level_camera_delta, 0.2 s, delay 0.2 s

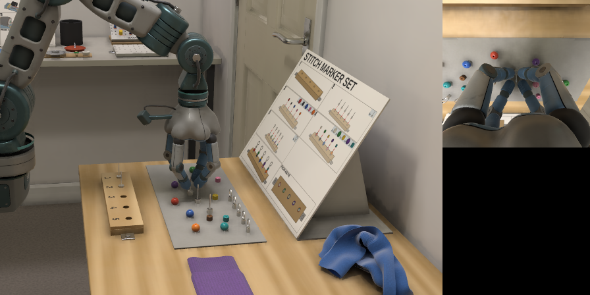R -42 539 1298, 0 100 0, 53 0 85, 16, tips 0 -17 158, 18 0 158, 0 17 157, -18 0 157. Base. Camera 580, 1 34 94, 100 -4 0

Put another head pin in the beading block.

R500500500500500500489t500507499i493500500m500496500r505500500
